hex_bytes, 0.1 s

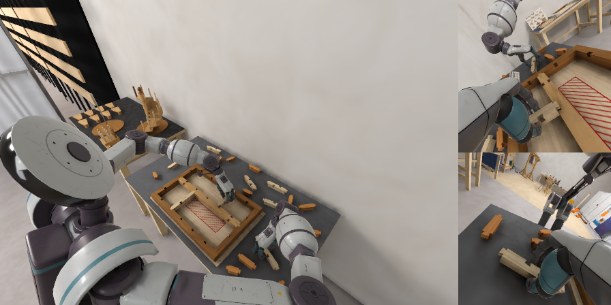R 119 1040 491, -1 100 -1, -89 -1 -46, 33, tips 22 31 153, 34 84 155, 9 85 155. L -79 994 795, 1 100 0, -71 1 71, 19, tips 21 -38 153, 34 -77 154, 9 -77 155. Base. Camera 1848, -4 63 78, 100 6 0

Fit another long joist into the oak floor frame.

7FF7FF804800800800B8D8008008008008008008008008007FA80182D800800800F7C800800800800800800800800800800800800
